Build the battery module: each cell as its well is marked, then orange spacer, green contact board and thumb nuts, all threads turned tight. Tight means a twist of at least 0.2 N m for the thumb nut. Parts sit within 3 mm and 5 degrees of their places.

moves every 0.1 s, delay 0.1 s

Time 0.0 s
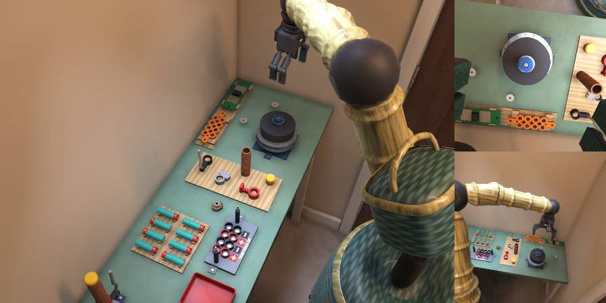C550 R547714511500600500442501418112e560624396

hold
R500498500
R500495500e500495500
R500489499e500489500
R499484499e499484500
R499480499e500481500
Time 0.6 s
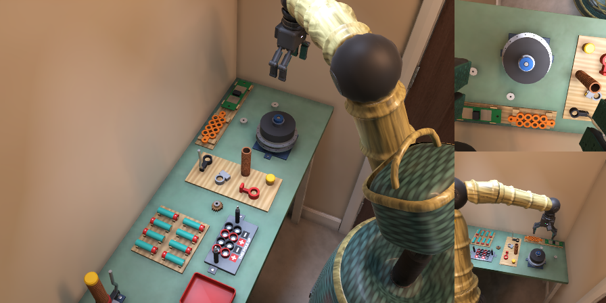C550 R548711511500600500442500418112e560621396

R500477500e501479499
R501474500e502479499
R500476500e501480499
R500481499e500481500
R500483499e500481500
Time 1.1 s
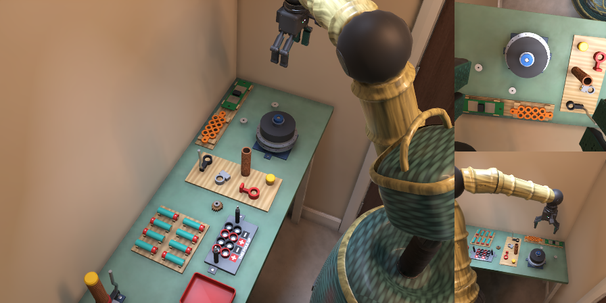C550 R547698511500600500442501418112e560610395

R500482500e500481500
R500480500e500481500
R499480500e500481500
R499481500e500481500
R500482499e499481500
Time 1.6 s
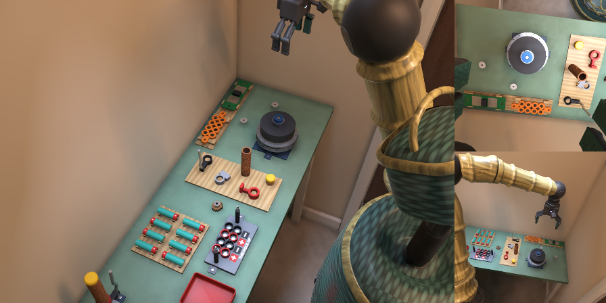C550 R547687511500600500442501418112e560598395

R500481499e500480500
R500479500e500480500
R500480500e500480500
R500481500e500480500
R500481499e500480500
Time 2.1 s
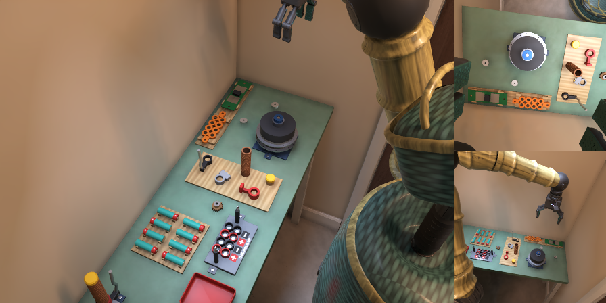C550 R547677511500600500442500418112e560589395

R500480499e500480500
R500479500e500480500
R500479500e500480500
R500480500e500480500
R500481499e500480500
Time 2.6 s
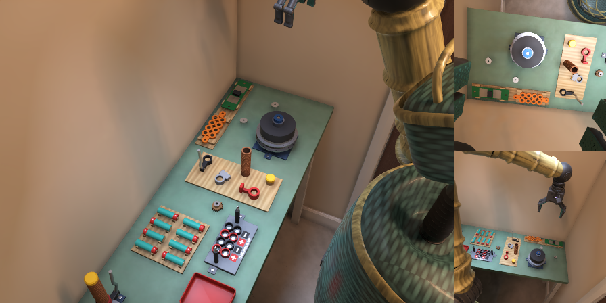C550 R547666511500600500442500418112e560578395

R500484499e499480501
R500489500e498484501
R499494500e499491501
hold
hold
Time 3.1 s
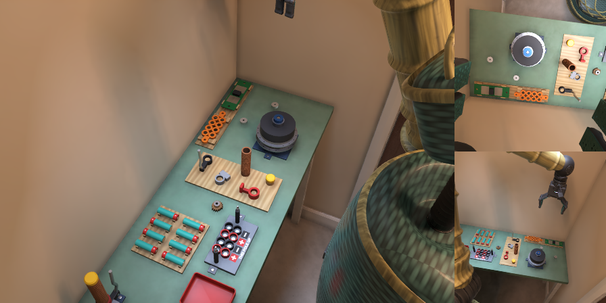C550 R547660511500600500442500418112e560569396

hold
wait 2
Re506497501
Re517493504
Re525490506
Re523491506
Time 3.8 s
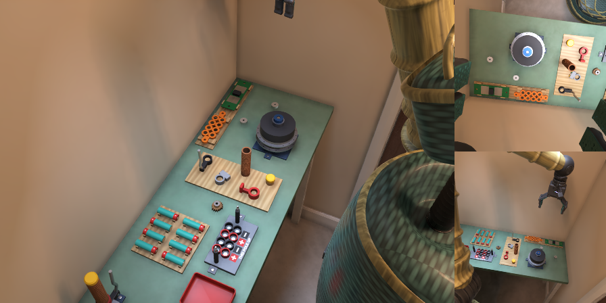C550 R547660511501600500442501418112e566566397

hold
hold
hold
hold
hold
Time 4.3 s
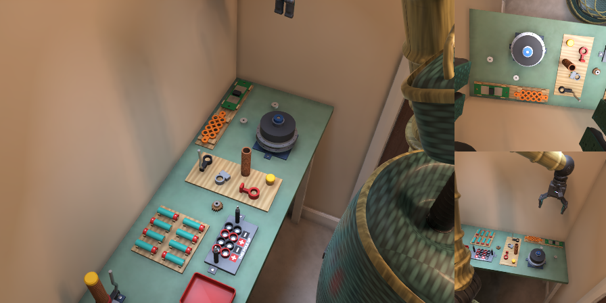C550 R547659511500600500442501418112e569565398

hold
B494500500
B480500500
B466500501
B455500501
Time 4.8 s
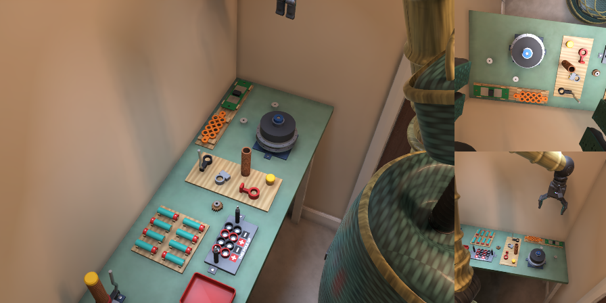C550 R551660509501600500443500418112e575565394

B447500501
B445500501
B449500501
B457500500
B468500500
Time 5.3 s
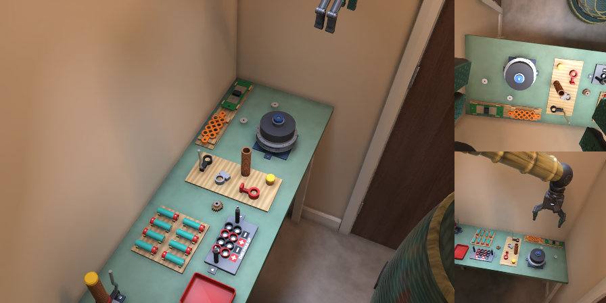C550 R573659492500600500443500418112e594565380

B484500500
hold
hold
hold
hold
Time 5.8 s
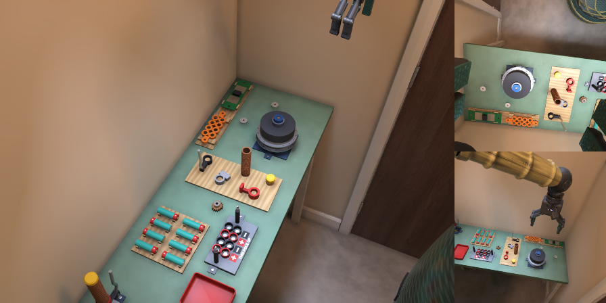C550 R579660488500600500443500418112e601565375

hold
hold
hold
hold
hold
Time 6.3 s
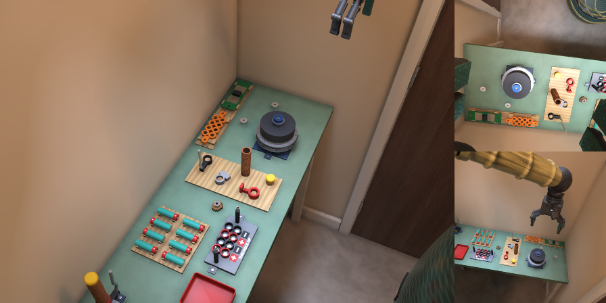C550 R579660488500600500443500418112e601565375

hold
R498501500
R494504500
R489508499500499501500
R483512498500498502500
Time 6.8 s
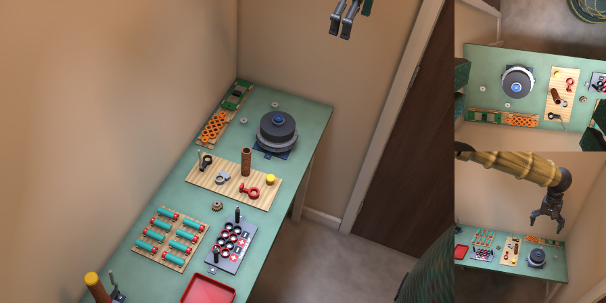C550 R578660488500600500443500418112e600565376

R476517498500498503500
R468523497499498504500
R462528494499498504500e495504513
R457532491499498505500
R453535488499498507500
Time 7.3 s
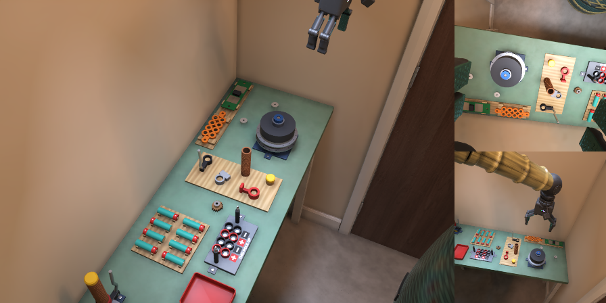C550 R561673486494600499446496416112e596568382

R448539483498498508500
R444542479498499508500e492507519
R441545474497501509500e492508522
R440546470496504510500e491509525
R439547467495508510500e491511528
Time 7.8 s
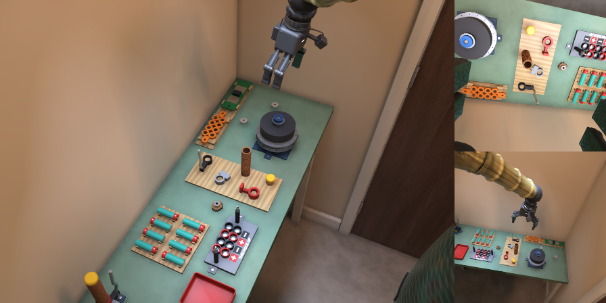C550 R531696474480598494448484416112e589573392

R439548464494513511500e493513533
R440547463492520511500e495514537
R445543464490526511500e496516541
R451538467488530510500e498518542
R457532470486533509500e500519543
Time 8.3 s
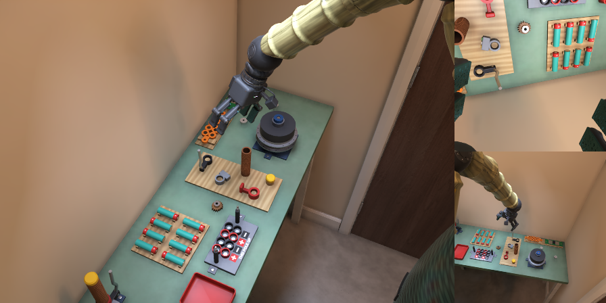C550 R501720457463592491430465437112e584579406

R462527472485534508500e502520543
R467523474485535507500e503521543
R472520475484536506500e504523543
R477517476482536505500e505524543
R482514478482536504500e506526542
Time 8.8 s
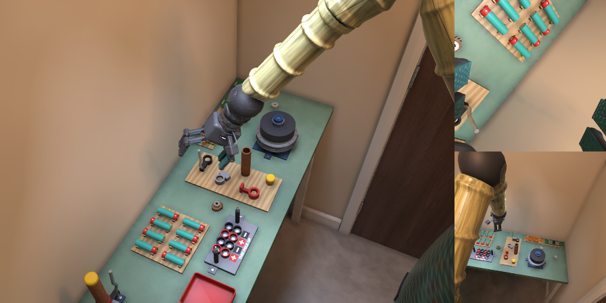C550 R481735441447585496415447503112e582590426

R486511479482536502500e507527541
R488508479481539503500e507529541
R494507483482536501500e507527536
R497504485484533500500e508526533
R501503486485532500500e507525529
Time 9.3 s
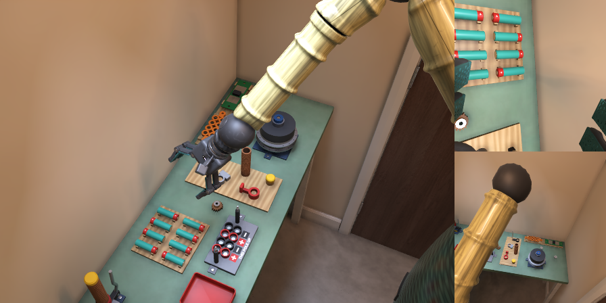C550 R474741430444583506444457571112e584604445

R505501488485530499500e507524526
R507500489486528498500e507522524
R508499491488526498500e507521521
R509498492489524498500e507519518
R509497493490523498500e506518516
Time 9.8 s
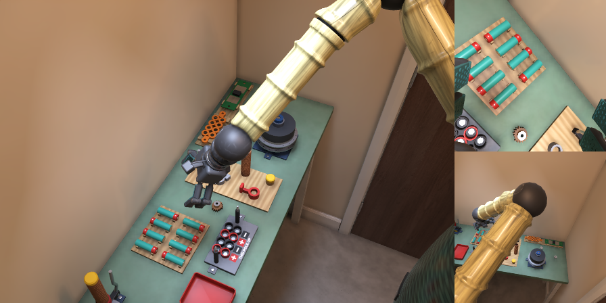C550 R477742424453587514494482598112e588616459

R509496495492520498500e506516514
R510497496493517497500e506515513
R509497496494515497500e505513511
R508497496495513498500e504510509
R506498497496510498500e504508507
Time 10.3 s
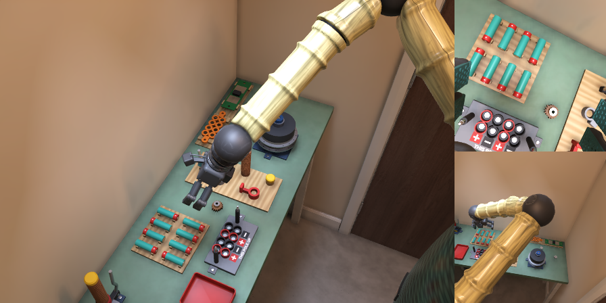C550 R482740421462591516531496595112e591625467

R505498498497507499500e503506505
R503499499498505499500e502504503
hold
R501500499
hold
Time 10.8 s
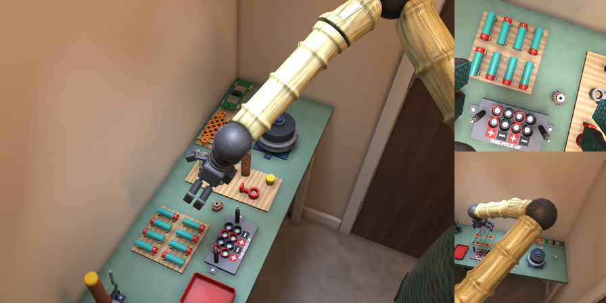C550 R484739421466593516543500590112e593628469

R500500500
hold
R500502500501500501500
R499507500501500502500
R499515500502500505500
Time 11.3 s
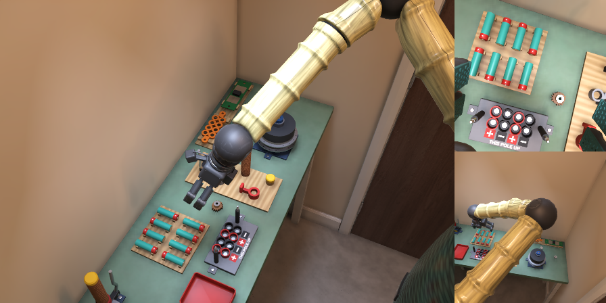C550 R484740421465592516543500590112e592628469

R499524501504500508500
R498533502506500511460
R497542502507500513460e487536511
R497546502507500515460
R498547502507501516460
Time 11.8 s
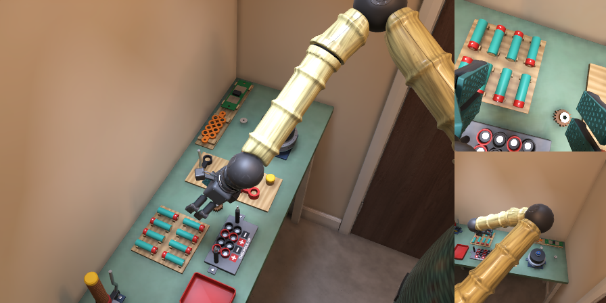C550 R483760422447581526543500590068e586643473

R498544502506501514463
R498538501505500511500
R499528500504500508500
R500518500503500505500
R500510500
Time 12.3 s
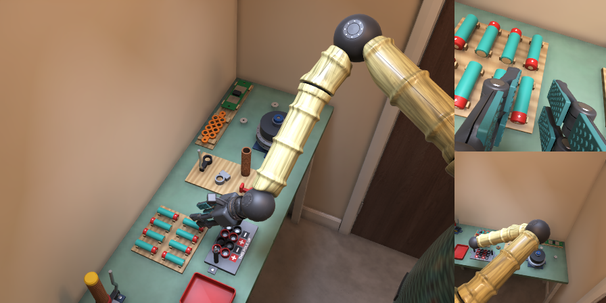C550 R482778422433567532543500590031e582666477

hold
hold
R500500500
hold
R499501500
R497504500
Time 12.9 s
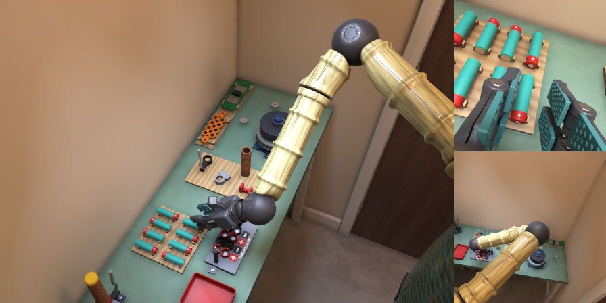C550 R482780422433567532543500590031e581667477

R495507501
R493512503
R492515504
R491517504
R493516503
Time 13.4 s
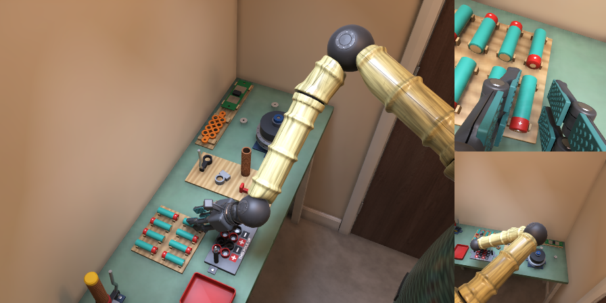C550 R479786424433567532543500590031e579671476

R494512502500500501500
R497508501
R498504501
R499501500
hold
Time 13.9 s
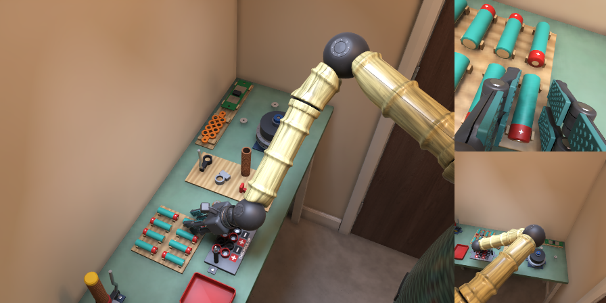C550 R476791425433567532543500590031e577676476

R500500499500500500480
hold
hold
hold
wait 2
R500494500
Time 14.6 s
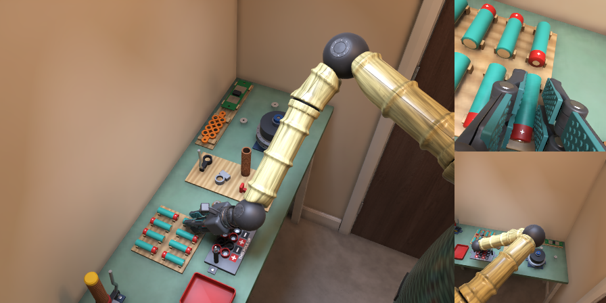C550 R476791425433567532543500590020e577676476

R500488499
R501482499498501500500
R502479499496503499500
R504480498493507499500
R505483496489510499500
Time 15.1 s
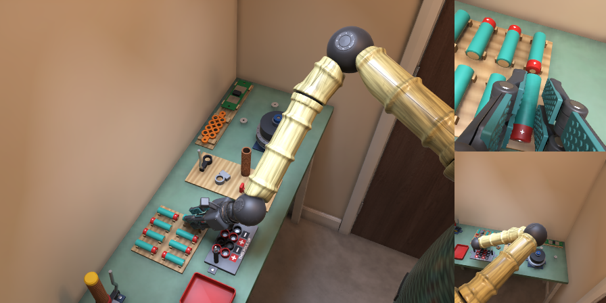C550 R477784425434568531545503589020e579671477

R506490495484513499500e510497505
R507495494482516499500e511503507
R508498494481517499500e514509509
R508499494480517499500
R508498494480516499500
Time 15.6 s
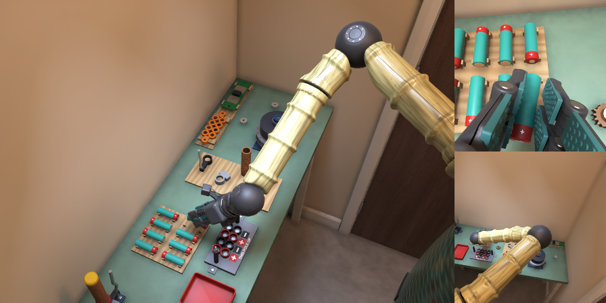C550 R481779422444579525569528567020e587672481

R508497494481516498500
R508498493481517498500
R508498493480517499500
R508498494480517499500
R508498494481516499500
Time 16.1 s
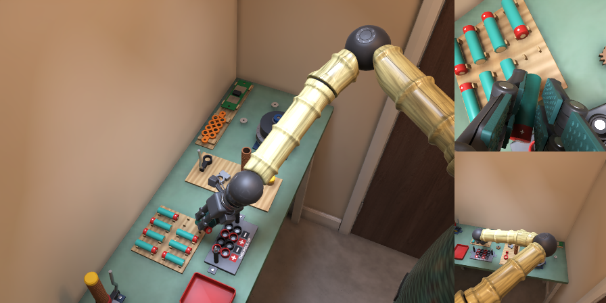C550 R485778418452587512585543531020e594677485

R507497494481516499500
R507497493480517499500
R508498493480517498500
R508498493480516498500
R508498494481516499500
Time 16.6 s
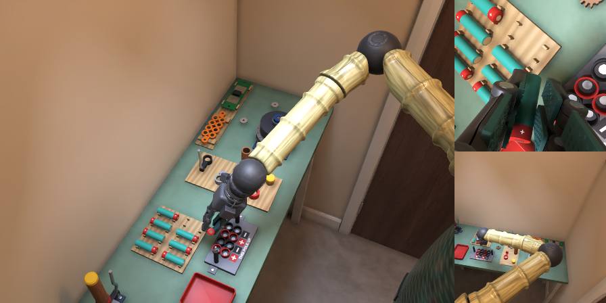C550 R490777415456589493589543485020e604684489

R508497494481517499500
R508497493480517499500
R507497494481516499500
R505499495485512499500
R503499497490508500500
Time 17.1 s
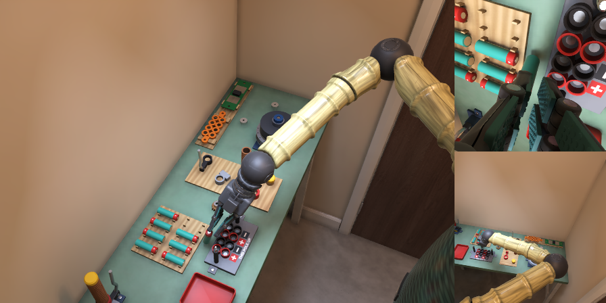C550 R494775412453585475578527444011e615693493

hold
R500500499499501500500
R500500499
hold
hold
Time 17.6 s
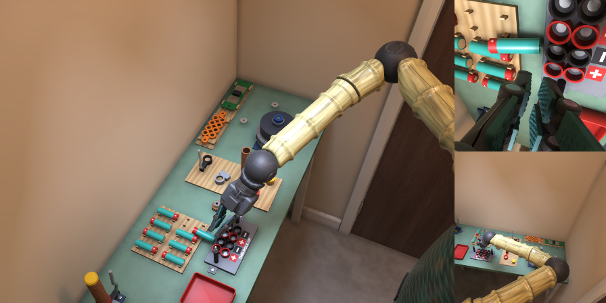C550 R495775411451582471574522436011e618695493

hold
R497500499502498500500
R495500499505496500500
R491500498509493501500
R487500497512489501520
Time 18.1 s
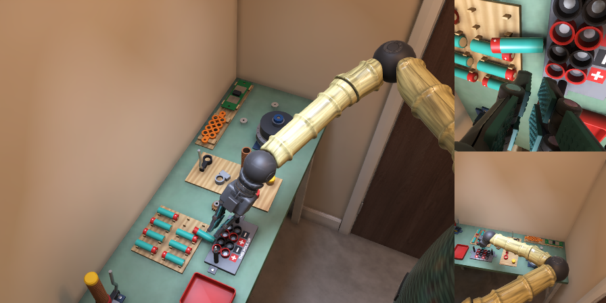C550 R494775411452583473576524439011e616694493

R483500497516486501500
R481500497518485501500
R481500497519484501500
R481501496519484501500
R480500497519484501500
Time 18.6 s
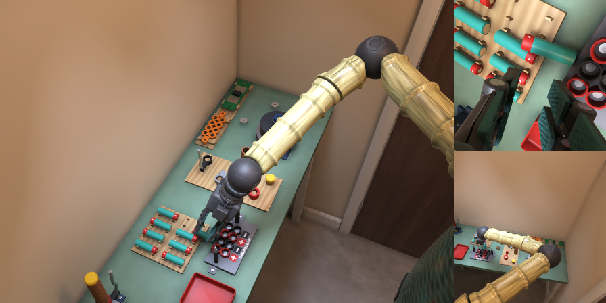C550 R485775409455588486587540471031e600686488

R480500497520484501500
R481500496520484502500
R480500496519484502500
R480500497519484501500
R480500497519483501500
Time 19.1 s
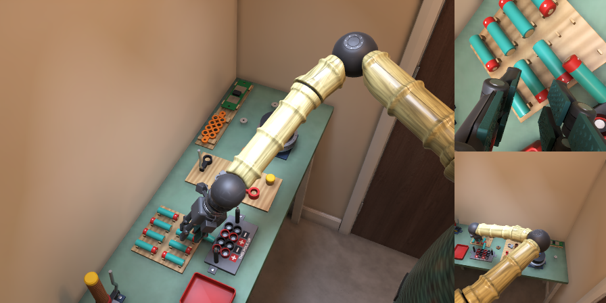C550 R473776407453588507587545519031e579676477

R480500497519483501500
R481500497519484501500
R480499497519484502500
R480500497519484502500
R481500496520484502500
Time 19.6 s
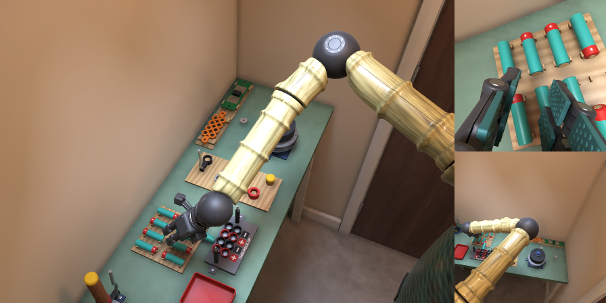C550 R462776406447583520575534557031e567670468

R481499496519484502500
R481500496518484501500
R482502497518485501500
R485505497515488501500
R489507498511491501500
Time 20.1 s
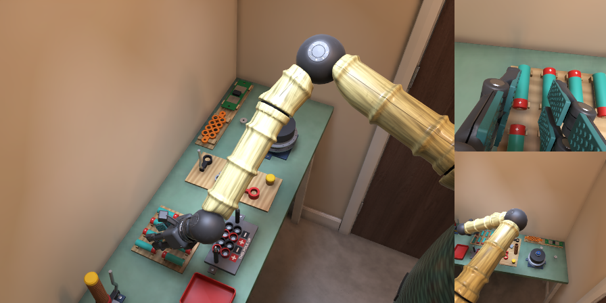C550 R452776404437571531552510585031e556664457

R493507499506494501500
R497506499503497501500
hold
hold
hold
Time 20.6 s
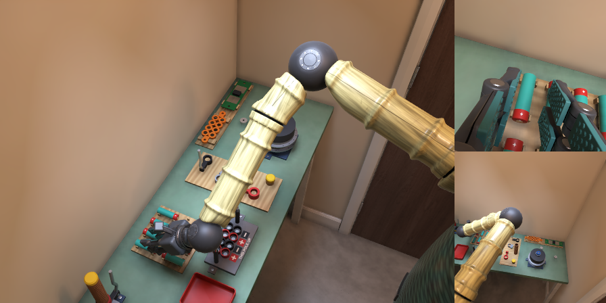C550 R448780403433567532543500590031e552666453

R500500500
hold
R498502501
R496505502
R494510503
R492514504
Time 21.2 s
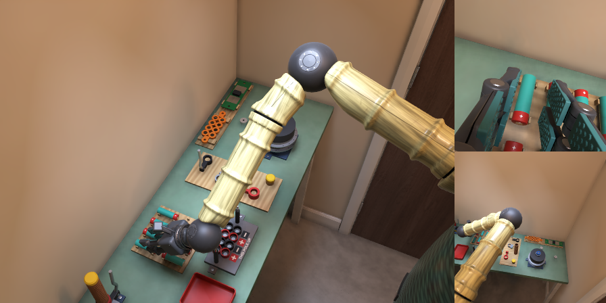C550 R447781404433567532543500590031e551667453

R491517505
R491517504
R493513503
R496509501
R498505501
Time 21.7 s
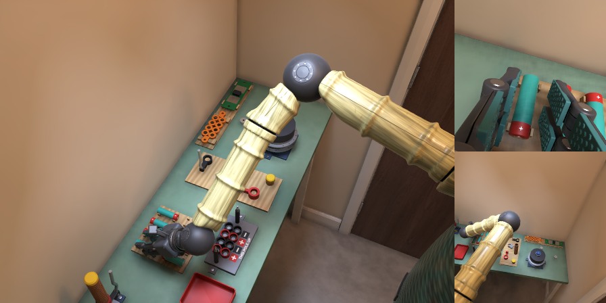C550 R443789406433567532543500590031e549674451

R499503500
hold
R500500499500500499500
R500500500500500499480
hold
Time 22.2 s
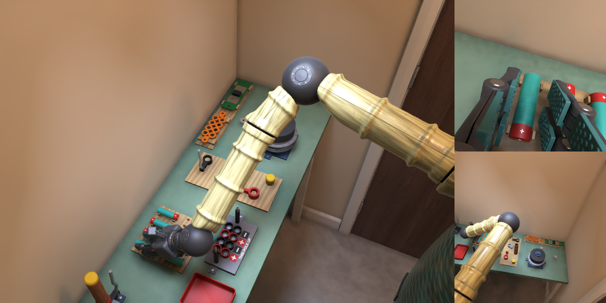C550 R442791406433567532543500590031e548675451

hold
R500499500
hold
hold
hold
R500494500
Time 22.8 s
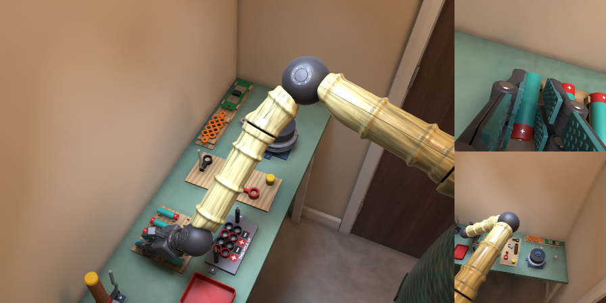C550 R442791407433567532543500590020e548675451

R501489500
R502482499498501500500
R505478499496503500500
R509478500493507500500
R513481501489511499500
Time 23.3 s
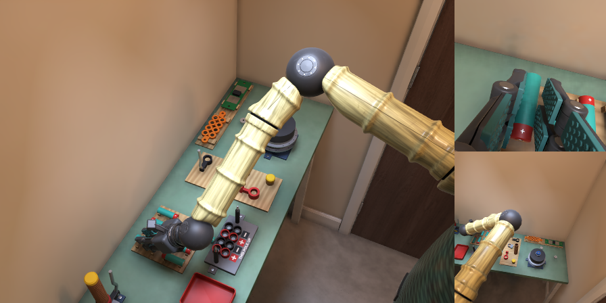C550 R444782406434569532547504588020e551670453

R517487501484513499500
R521493501482515499500e519502519
R523496501481517499500e520504519
R522495500480517498500
R522495500480517498500
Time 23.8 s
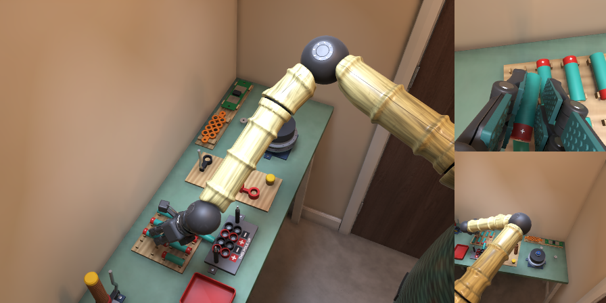C550 R455777407444579525569528566020e560669462

R522495501481517499500
R522496501481517499500
R522495500480516498500
R521495500480516498500
R522495500480517499500
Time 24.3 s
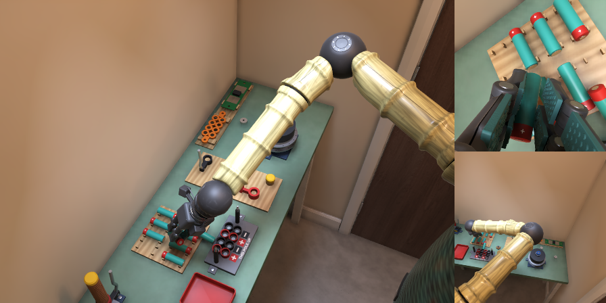C550 R468774407454588508587544523020e578675476

R522495500481517499500
R522495500481517499500
R521495500480516499500
R522495500480516499500
R521494500480517498500
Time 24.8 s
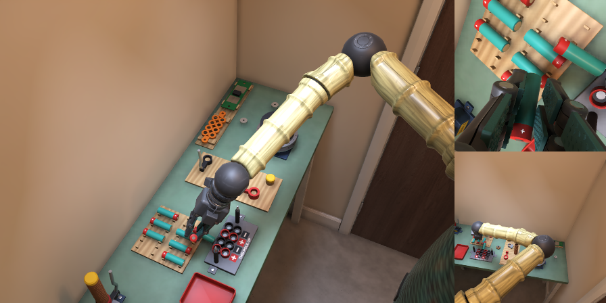C550 R479772408455589491588543481020e591681484

R522495500480517498500
R521495500481516499500
R520496500482515499500
R514498500486512499500
R509500500491507499500
